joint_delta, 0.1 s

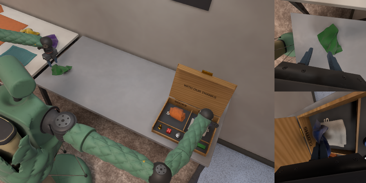R joints 92 96 -99 86 -85 55 -99, 633 -917 914, 47 -2 -88, -88 5 -47, 2. L joints 117 63 -124 127 -86 74 -41, 606 309 937, 0 0 -100, 98 -18 0, 49. Torso joints 624. Base. Camera -353 -814 2258, 58 23 -78, 42 -91 4

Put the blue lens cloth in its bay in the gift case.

R496510496511500481499498
